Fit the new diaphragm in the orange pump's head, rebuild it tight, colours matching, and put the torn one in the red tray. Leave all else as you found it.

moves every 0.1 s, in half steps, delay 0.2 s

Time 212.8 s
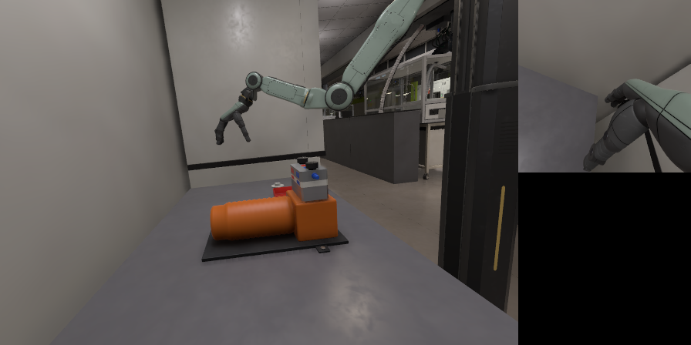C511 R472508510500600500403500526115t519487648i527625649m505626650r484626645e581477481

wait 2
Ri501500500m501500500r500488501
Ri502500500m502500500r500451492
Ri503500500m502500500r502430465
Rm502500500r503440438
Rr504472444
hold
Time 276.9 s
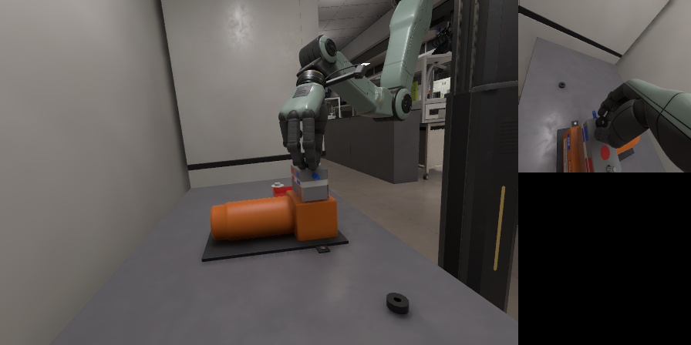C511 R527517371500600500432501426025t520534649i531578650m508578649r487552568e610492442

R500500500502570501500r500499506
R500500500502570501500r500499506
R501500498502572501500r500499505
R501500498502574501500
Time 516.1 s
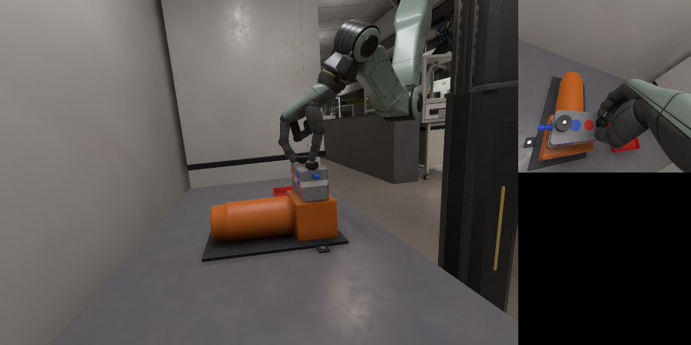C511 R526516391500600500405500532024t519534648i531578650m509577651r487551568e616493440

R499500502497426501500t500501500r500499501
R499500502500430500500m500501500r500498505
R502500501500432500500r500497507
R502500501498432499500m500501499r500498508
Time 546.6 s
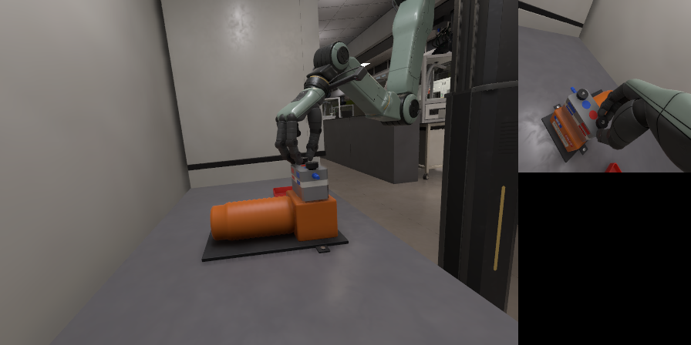C511 R526517391500600501418500443024t515534648i531577650m509579650r487551569e617495450

R498498499498426499500t501500500
R497498501498424499500r500499503
R499500502498422499500t502500501r500499505
R499500502498420499500t503500501r500499506
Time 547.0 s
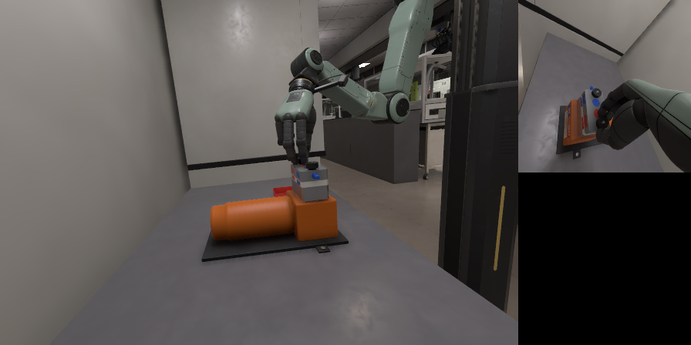C511 R526517391500600500461500408025t516534648i531578650m509579650r487550572e608492450

R498498499501418498500r500499505
R498498499501420498500t502501500i499500500m500498500
R500498500499446497500t501505500i499496500m500495500r500500502
R500500500499484497500m500494500r500500501
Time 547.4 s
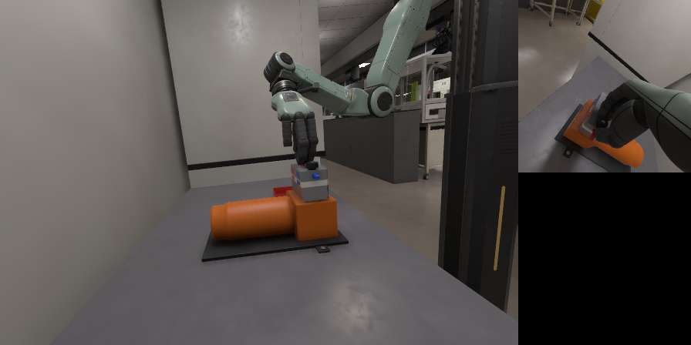C511 R526517391499600500522500402025t519534649i531578650m509579650r487548579e592485446

R502500501500526500500t500505500i500496500
R503500502500560500500t501507498i500498499m499497498r500500499
R502500501500574500500t502516495i499494498m499493496r500500497
R500500500500576500500t504520493i498492497m499489495r500500496
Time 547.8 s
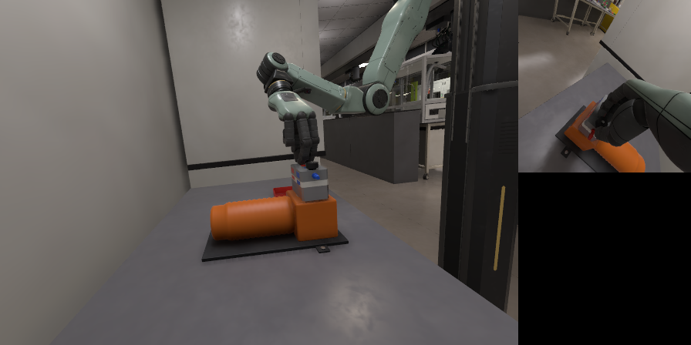C511 R526517391500600500509500400020t518537649i531575650m509576651r487548580e596487447

R501500498500552500500t505520493i498491497m499489495
R500498500499522502500t508522493i498491497m499487495r500500497
Rt510523492r500500497
R497498501r500500497
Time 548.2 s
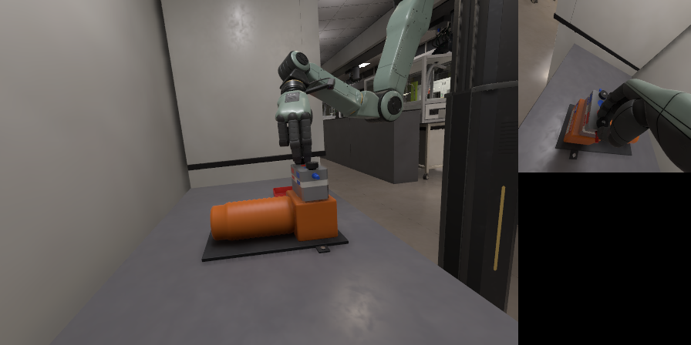C511 R527517391500600499471500404017t514538648i531573649m508576650r487548575e605491449

Rt511523492r500501497
Rm499486494r500501497
R498498499500502500500
R498498499500518500500t511523492i498491497r500501497
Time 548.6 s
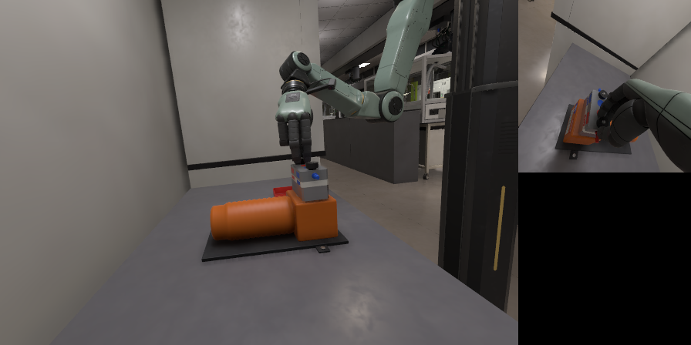C511 R527517391500600499471499404017t515539648i531573649m508576650r487549571e606491450

R498498499502540501500
R498498499502550501500
R497498501500548500500t512523492r500501498
R497498501500534500500
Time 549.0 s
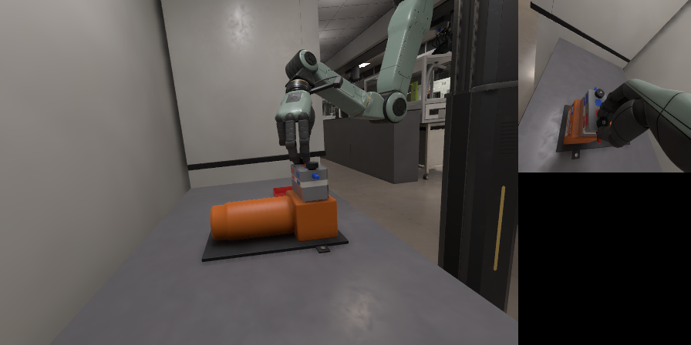C511 R527517391500600500450500413016t514539647i531573649m507576650r487550569e611493450

R497498501500516500500t514523493m500487495
hold
Rt515522493m500488495r500501500
hold
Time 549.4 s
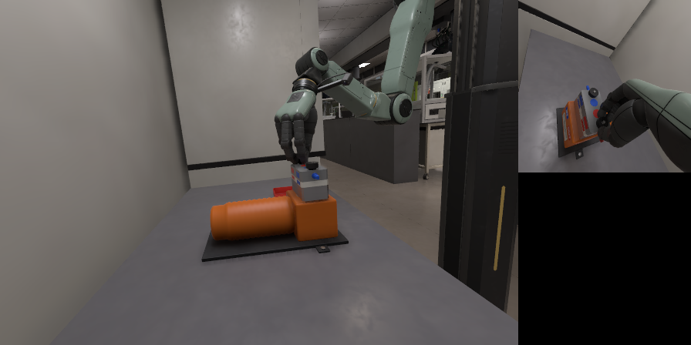C511 R527517391501600499438500422016t514539648i531573649m508575650r487551567e613494450

Rt516520493i498493497m499489495
Rt514517495i498494498m499491496
Rt506507498i499497499m500496498
Rt499500500i500499500m501500500
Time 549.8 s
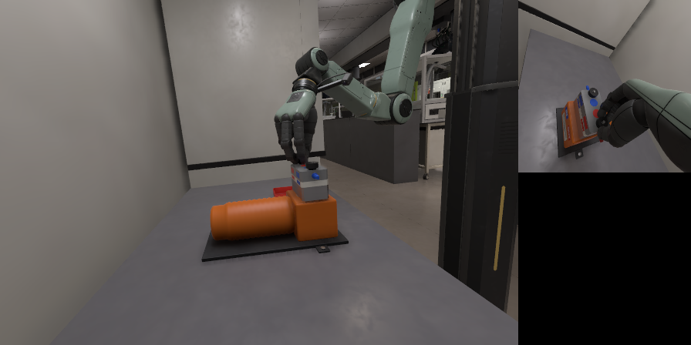C511 R526517391500600499438500422017t515539648i531574649m508575649r487552567e613494450

Rt499499500i499500500m500501500
Ri500501500m500501500
Rt501500500m500501500
Rt501498500i500502500m500502500
Rt501496500i500504500m500504500
Rt501496500i500504500
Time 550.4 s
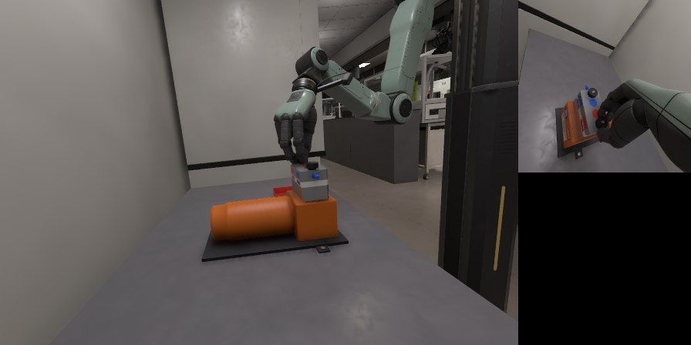C511 R526517391500600499437500422022t514536648i531576649m508577650r487552567e613494450

Rr500499501
Rt503498500r500498505
Rt504499500i499500500r500499506
Rr500499506
